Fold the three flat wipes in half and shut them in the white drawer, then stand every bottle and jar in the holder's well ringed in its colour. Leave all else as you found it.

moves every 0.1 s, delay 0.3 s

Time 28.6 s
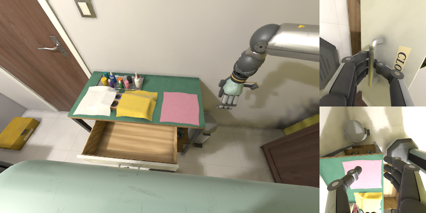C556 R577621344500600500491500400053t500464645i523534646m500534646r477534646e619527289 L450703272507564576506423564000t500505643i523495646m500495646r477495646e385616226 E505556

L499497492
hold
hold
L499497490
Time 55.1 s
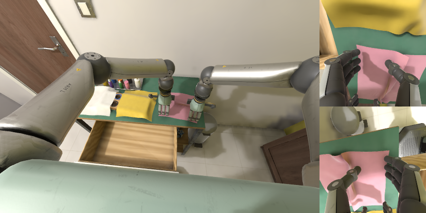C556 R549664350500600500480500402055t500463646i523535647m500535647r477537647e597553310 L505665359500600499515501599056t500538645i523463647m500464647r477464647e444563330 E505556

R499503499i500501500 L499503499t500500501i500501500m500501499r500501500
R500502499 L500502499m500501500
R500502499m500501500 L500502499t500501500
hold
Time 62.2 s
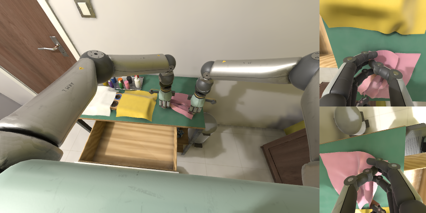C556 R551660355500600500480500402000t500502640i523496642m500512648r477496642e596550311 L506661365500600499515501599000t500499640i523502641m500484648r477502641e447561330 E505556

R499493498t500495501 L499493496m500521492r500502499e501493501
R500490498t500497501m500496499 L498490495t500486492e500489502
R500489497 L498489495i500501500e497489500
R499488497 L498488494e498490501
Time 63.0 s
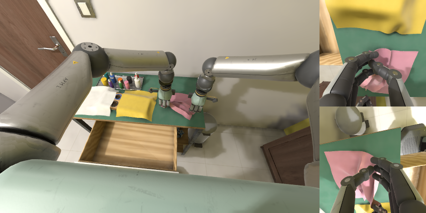C556 R550654354500600500480500402000t500494643i523504646m500509648r477504646e597546310 L505655363500600499515501599000t500498641i523504641m500484649r477504641e445554330 E505556

R499493498m500496498 L499493496t500486491
Rt500501500m500496499
R499498499
hold
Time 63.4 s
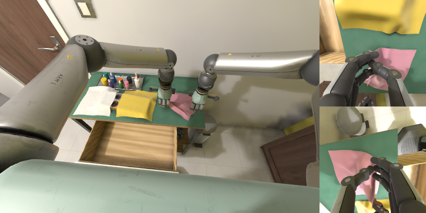C556 R551651354500600500480500402000t500494643i523504646m500509648r477504646e598544309 L505652361500600499515501599000t500498641i523505641m500484649r477506641e444551331 E505556

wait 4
L500499498
Rt500501500m500496498
hold
hold
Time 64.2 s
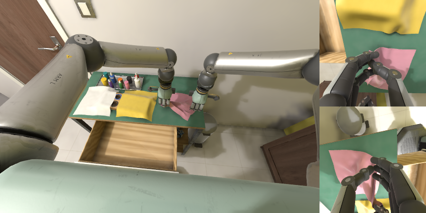C556 R550650354500600500480500402000t500494643i523504646m500508648r477504646e598544309 L505651361500600499515501599000t500498641i523505641m500484649r477506641e444551331 E505556

hold
R498500499500502500500 L499500499
R497501500500503500500i500501500r500501500
R497502500500504500500t500496501i500504501m500500499r500504501 L499500499
R497502500500505500500m500499499 L500500499
R496502499500506500500t500493502i500507501m500503499r500506501 L500500498
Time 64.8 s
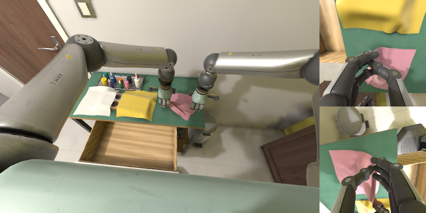C556 R550650354500600500479500402000t500495643i523504646m500508648r477504646e598544309 L505652361500600499515501599000t500498641i523505641m500484649r477506641e444551331 E505556

R496502499500507500500t500497501i500502500m500500499r500502500 L500500498
R496502500500507499500t500495501i500504500m500504500r500504500 L499501498
R496503500500507499500t500498500i500501500m500501500r500501500
R495503500500507500500t500495500i500504500m500504500r500505500 L499501498
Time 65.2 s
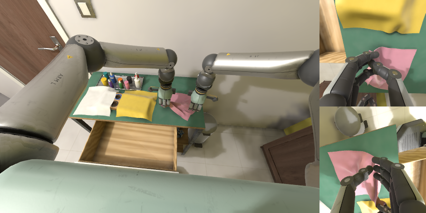C556 R549652354499600500470499404001t500490645i523509647m500509647r477509647e597546310 L506652361500600499515501599000t500498641i523505641m500484649r477506641e444551331 E505556

R495503500500508500500t500499500i500501500m500501500r500501500 L500501498
R495503500500508500500t500496500i500504500m500504500r500504500 L500501498
R495503500500507500500t500499500i500501500m500501500r500501500
R496504500501507500500t500495500i500505500m500504500r500504500 L500501498
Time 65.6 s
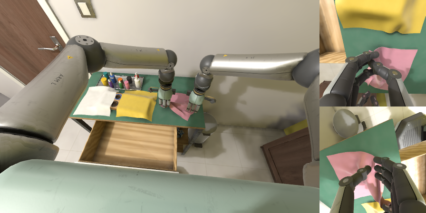C556 R547653355500600499460499408007t500487645i523512646m500512647r477512647e595548311 L506653360500600499515501599000t500498641i523505641m500484649r477506641e444551331 E505556

R496504500501507500500t500499500i500501500m500501500r500501500 L500501498
R496504500500506500500t500496500i500504500m500504500r500504500 L500501498
R496504500500505500500t500499500i500501500m500501500r500501500 L499501499
R496504499500504500500t500496500i500504500m500504500r500504500 L499502499
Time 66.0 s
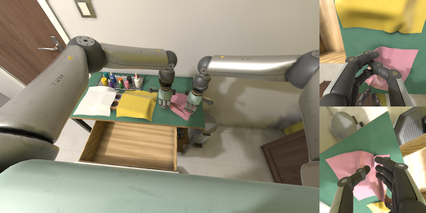C556 R546655355500600500450500413013t500484645i523515646m500515647r477515647e594550311 L506653360500600499515501599000t500498641i523505641m500484649r477506641e445552330 E505556

R497504500500504500500t500499500i500501500m500501500r500501500
R498505500t500496500i500504500m500504500r500504500 L500501498
R498505499500501500500t500493500i500507500m500507500r500507500 L500501498
R498506498t500490500i500510500m500510500r500510500 L499502498
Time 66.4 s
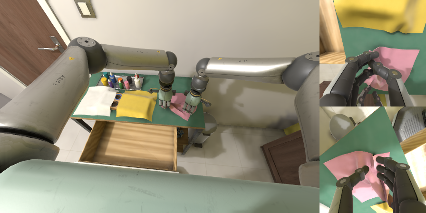C556 R544657355500600499444499417017t500482645i523517647m500517647r477517647e593552312 L506654360500600499515501599000t500498641i523505641m500484649r477506641e445552330 E505556

R499507499t500488500i500511500m500511500r500511500 L499502499
R499508499t500488500i500512500m500512500r500512500 L499502499
R499509499t500487500i500512500m500512500r500512500 L499502499
R499508499t500488500i500511500m500511500r500511500 L499502499
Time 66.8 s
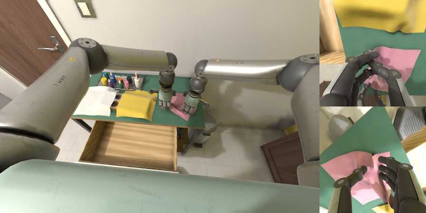C556 R543661356500600499442499418033t500474645i523525647m500525647r477525647e592554312 L506655360500600499515501599000t500498641i523505641m500484649r477506641e445553330 E505556

R499507499 L500502499
R499505499 L500501499
R500503499 L499501499
R500503499
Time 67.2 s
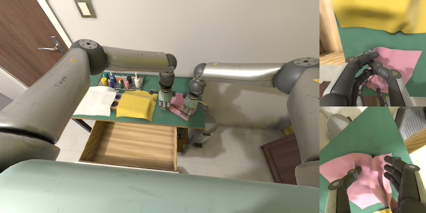C556 R543664356500600499442499418057t500462645i523537647m500537647r477537647e591556313 L506657360500600499515501599000t500498641i523505641m500484649r477506641e445554330 E505556

R500503499 L499500499
hold
R499501499
Rt500498499
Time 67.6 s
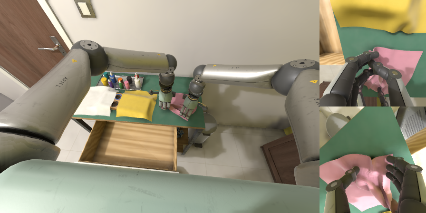C556 R543666356500600499442499418065t500458645i523541647m500540647r477540647e590558313 L506657360500600499515501599000t500498641i523505641m500484649r477506641e445554330 E505556

hold
Rt500499500
hold
Rt500502500i500498500m500499500r500499500
R500500499t500503500i500499500
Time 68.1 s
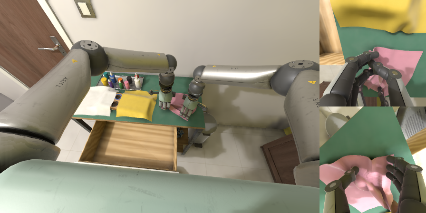C556 R543667356499600499442499418065t500457645i523540647m500540647r477540647e590558313 L506657360500600499515501599000t500498641i523505641m500484649r477506641e445554330 E505556

Rt500506500i500497500m500497500r500497500
Rt500508499i500495499m500495499r500495499
Rt500508499
Rt500507499i500495499m500494499r500494499
Rt500506499i500495500m500494500r500494500
Rt500505500i500495500m500494500
R500499500t500505500i500495500m500494500r500495500
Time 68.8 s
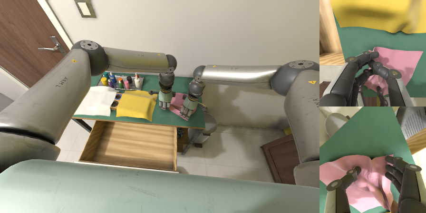C556 R543667356499600499442499418055t500465644i523536646m500537646r477537646e590558313 L506657360500600499515501599000t500498641i523505641m500484649r477506641e445554330 E505556

Rt500504500i500496500m500495500r500495500
R500500500m500496500
Ri500497500m500496500r500496500
Rm500497500
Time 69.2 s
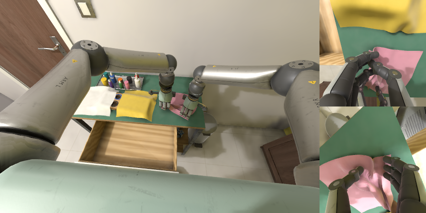C556 R544667356499600499442499418044t500470644i523531646m500532646r477532646e590558313 L506657360500600499515501599000t500498641i523505641m500484649r477506641e445554330 E505556

Rm500496500
Rt500504500i500497500m500495500r500496500
R501500500i500497500
Rt500505500i500497500r500495500
Rt500504499i500497500m500495499r500495499
R500500500t500504499i500497500m500494499
Rt500504499i500497500r500496499
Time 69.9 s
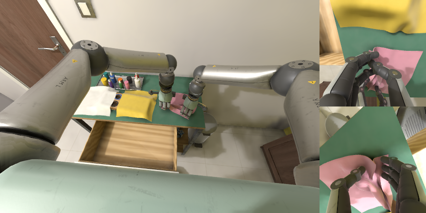C556 R544667356499600499442499418037t500474644i523526646m500528646r477528646e590558313 L506657360500600499515501599000t500498641i523505641m500484649r477506641e445554331 E505556

Ri500497500m500495500r500497500
Rt500503500i500497500r500497500
R500500500i500497500r500497500
Rt500503500i500497500m500496500r500497500
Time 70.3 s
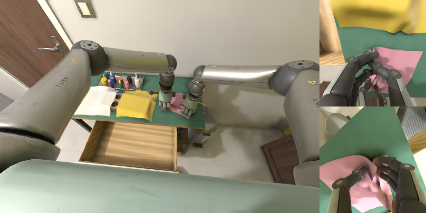C556 R544667356499600499442499418026t500479643i523523646m500523646r477522645e590558313 L506657360500600499515501599000t500498641i523505641m500484649r477506641e445554330 E505556

Ri500497500r500497500
R501500500m500495499
Rt500503500i500497500m500495499r500498500
Ri500497500m500495499r500498500
Rr500498500
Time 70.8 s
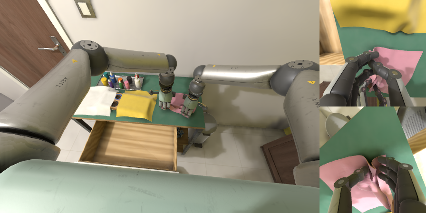C556 R544667357499600499442499418022t500482643i523520646m500522646r477519646e590558313 L506657360500600499515501599000t500498641i523505641m500484649r477506641e445554331 E505556

Rt500502500i500496500m500496500r500497500
Rt500502500i500496499r500497500
Rt500502500m500497500
Rt500502500i500496499r500497500
Rt500501500r500498500
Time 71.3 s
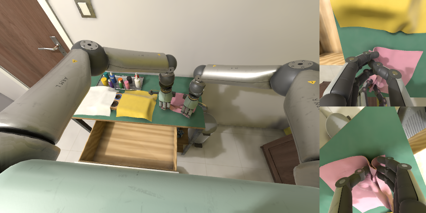C556 R544667357499600499442499418014t500484643i523519646m500516646r477517646e590558313 L506657360500600499515501599000t500498641i523505641m500484649r477506641e445554331 E505556

Rt500499500m500499500r500499500
Rt500499501i500499501
hold
Rt500502500i500498500m500498500r500497500
Rt500504499m500497500
Ri500497499r500496499
Rt500504498m500497499
Rt500503499i500497499r500496499
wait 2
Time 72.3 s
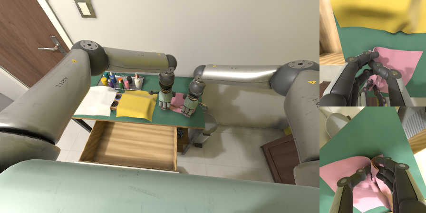C556 R544667357499600499442499418008t500487643i523514646m500513646r477514646e590558313 L506657360500600499515501599000t500498641i523505641m500484649r477506641e445554331 E505556

Ri500498500m500499500
Rt500502500
Ri500498500
Rr500498500
Rt500502499m500499500r500498500
Ri500497500
Rt500503499
Rm500499500r500497499
Ri500497499
hold
Rm500499500r500498500
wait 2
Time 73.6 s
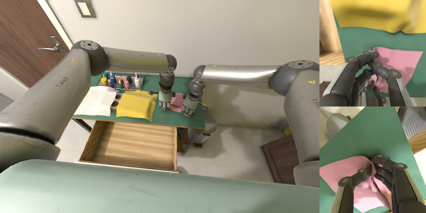C556 R544667357500600499442499418003t500490643i523512646m500510645r477510645e590558313 L506657360500600499515501599000t500498641i523505641m500484649r477506641e445554330 E505556

R500497499m500498500
R500494499
R499492499i500498500 L499498499
R499490499t500503500 L499497498
R499489498r500499500 L499497498
R499489498i500499500r500498500e499492501 L499497499
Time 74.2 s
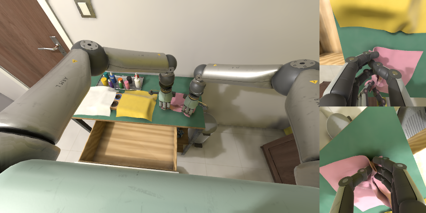C556 R544665357500600499442499418002t500490643i523509645m500510646r477509645e591557313 L506657360500600499515501599000t500498641i523505641m500484649r477506641e445554330 E505556

R500489499t500503499i500498500m500497499 L500497499
R500489499m500496499r500498500 L500497499
R500489498500499499500t500503499 L499496498
R500489497500496499500 L499495498
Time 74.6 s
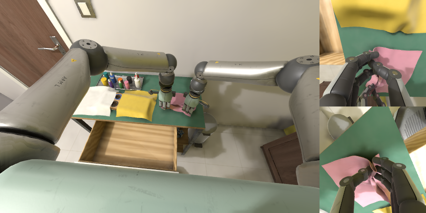C556 R544661356500600499442499418001t500492643i523508646m500510646r477508646e592554313 L506656360500600499515501599000t500498641i523505641m500484649r477506641e445554330 E505556

R501489497500493500500t500504499i500499500r500499500 L499494498500499500500
R502488497500491500500m500495499 L498493497
R503488497500489500500r500499500 L498493496500499500500
R502489496500488500500i500499499 L499493496501499499500
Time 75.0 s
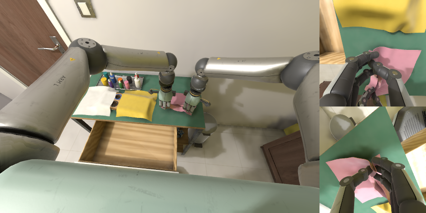C556 R544656356500600499447500415001t500492643i523507646m500510646r477507646e593551312 L506655360500600499514501599000t500498641i523505641m500484649r477506641e445553330 E505556

R502490496500487500500i500498499r500498499 L499493497501499499500
R502490496500488500500t500505498 L498494497
R501492497500491500500i500499500 L498495497500499500500
R501494498500493500500 L499496498
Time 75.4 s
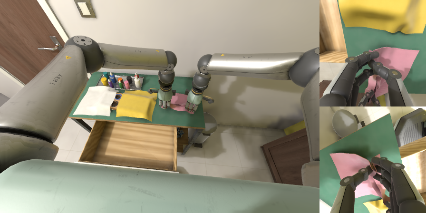C556 R546652355500600500460500408001t500492644i523506645m500510647r477506646e594548311 L506652359500600500513500599000t500498641i523505641m500484649r477506641e443552331 E505556

R501496499m500494498 L499497498
R500498499
hold
hold
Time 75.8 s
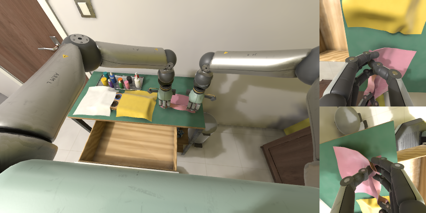C556 R547649354500600500473500404001t500492644i523505645m500510647r477505645e596545311 L505650358500600500512500599000t500498641i523505641m500484649r477506641e442550331 E505556

hold
R499498498501499500500 L500498499
R499493496501497500500 L499493496500499500500
R499487493500496500500 L498487492e498487500
R499482490500494500500 L498482489e497480500
R499480488500493500500 L498480488e498481499
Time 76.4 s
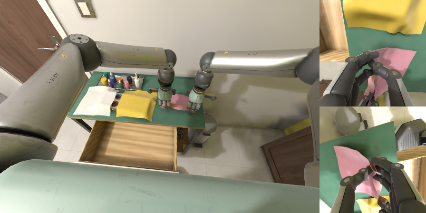C556 R546649354500600500474500403001t500492644i523505645m500510647r477505645e596544310 L505650358500600500512500599000t500498641i523505641m500484649r477506641e441550331 E505556

R500479487500493500500 L498480487500499500500e498480498
R499481486499493500500e505487495 L497480485e497481498
R499482486500495500500 L497481485e495484498
R498486485500496500500 L497486485
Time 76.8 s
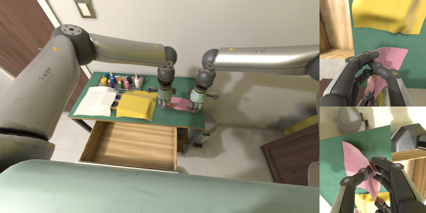C556 R546642350500600500483500401001t500492644i523505645m500510647r477505645e599539308 L505643354500600500511500599000t500498641i523505641m500484649r477506641e439541330 E505556

R498490483 L497490484
R497491483 L497492482
R497493481 L496494480
R496494478 L495494478e496491498
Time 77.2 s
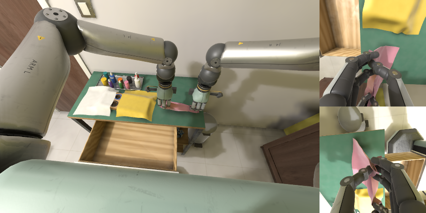C556 R546635345500600500490500401001t500492644i523505645m500510647r477505645e601535306 L504636349500600500510500600000t500498640i523505641m500484649r477506641e437536330 E505556

R496494476 L495494476e498485497
R496494475 L496494475499500500500e497490498
R496495474499500500500 L496495474e496495499
R495495475e501491497 L495496474
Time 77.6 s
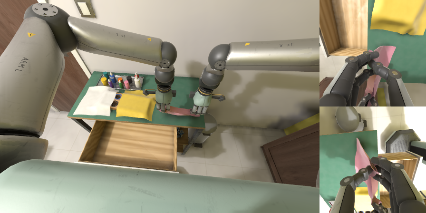C556 R545632335500600500491500400001t500492644i523505645m500510647r477505645e605533303 L502633339500600501510499599000t500498640i523505641m500484649r477506641e434531329 E505556

R495495475e498485497 L495496475
R495495475e498490498 L495496475
R495496476e499496499 L495496476
R497497477 L495497478
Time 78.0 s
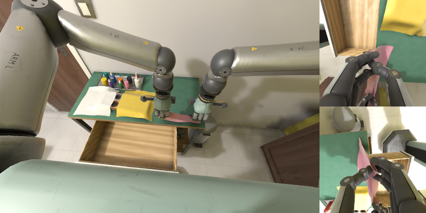C556 R543630325500600500491500400001t500492644i523505645m500510647r477505645e606529302 L501631329500600500510500600000t500498640i523505641m500484649r477506641e432529328 E505556

R497497481 L496497481
R497497483 L497498483
R497497486 L497498486
R497497489 L497498488
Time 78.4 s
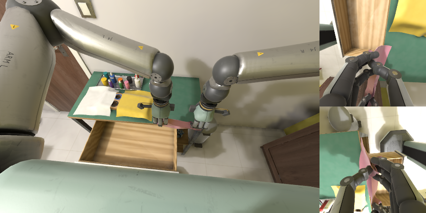C556 R542629315500600500491500400001t500492644i523505645m500510647r477505645e607528301 L499630319500600500510500599000t500498640i523505641m500484649r477506641e431529328 E505556

R498498493
L499499497
hold
hold
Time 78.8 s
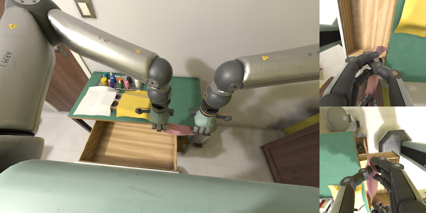C556 R541628310500600500490500400001t500492644i523505645m500510647r477505645e607528301 L498630314500600500510500599000t500498640i523505641m500484649r477506641e431529328 E505556

hold
hold
hold
R499500498 L500496498
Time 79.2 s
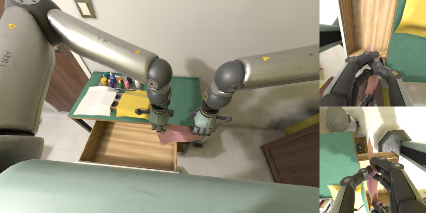C556 R541628310500600500491500400001t500492644i523505645m500510647r477505645e607528301 L498629314500600500510500599000t500498640i523505641m500484649r477506641e431529328 E505556

R499501496 L499492497
R499502495 L499489495
R499502495 L499487495
R499502495 L499486495e500484495
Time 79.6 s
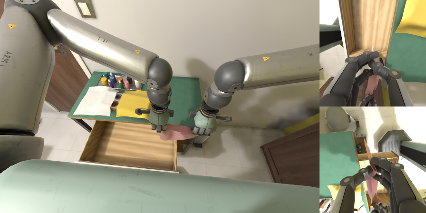C556 R541628310500600500491500400001t500492644i523505645m500510647r477505645e607528301 L498629314500600500510500599000t500498640i523505641m500484649r477506641e431528328 E505556

R499503494 L499485494e502476492
R499503494 L499485493e501480493
R499502494 L498486494
R499502495 L498487495
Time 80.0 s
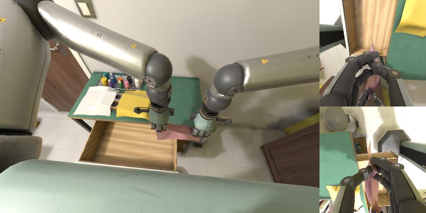C556 R540630308500600500491500400001t500492644i523505645m500510647r477505645e606529301 L498624312500600500510500600000t500498640i523505641m500484649r477506641e431524327 E505556

R499502495 L499488496
R499502496 L499490496
R499501496 L499492497
L499495498
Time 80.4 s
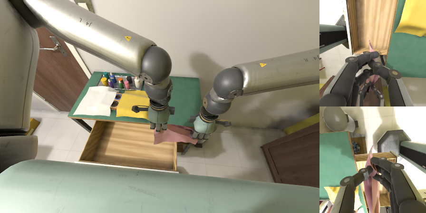C556 R540631306500600500491500400001t500492644i523505645m500510647r477505645e606530302 L498617310500600500510500600000t500498640i523505641m500484649r477506641e430516324 E505556

Li500501500
hold
hold
hold
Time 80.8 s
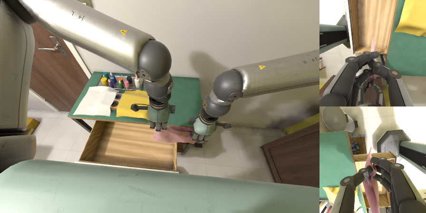C556 R540632305500600500491500400001t500492644i523505645m500510647r477505645e606530302 L497615309500600500510500600000t500497640i523505641m500484649r477506641e429515324 E505556

B500506500
Lt500486491 B500518500
B500533500
R494499500 B500546500
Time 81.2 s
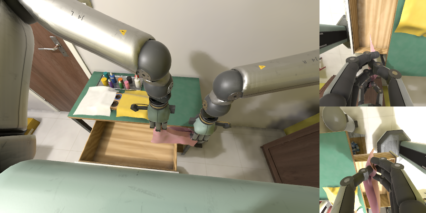C556 R540632305500600500491500400001t500492644i523505645m500510647r477505645e606530302 L497615309500600500510500600000t500497640i523506641m500484649r477506641e429515323 E505556

Lm500524491 B500555500
L496499499 B500558500
B500557500
Lr500501500 B500553500
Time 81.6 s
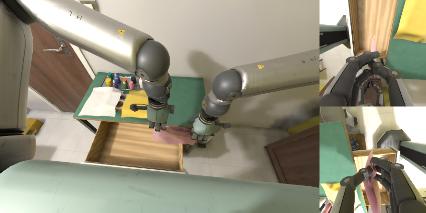C556 R539632305500600500491500400001t500492644i523505645m500510647r477505645e600530303 L496615309500600500510500600000t500497640i523506641m500484649r477506641e423515324 E505556

B500544500
B500531500
B500517501
hold
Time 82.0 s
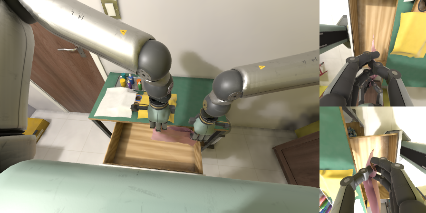C556 R541632305500600500491500400001t500492644i523505645m500510647r477505645e605530302 L498615309501600500510500600000t500497640i523506641m500484649r477507641e429515324 E505556

hold
hold
hold
hold
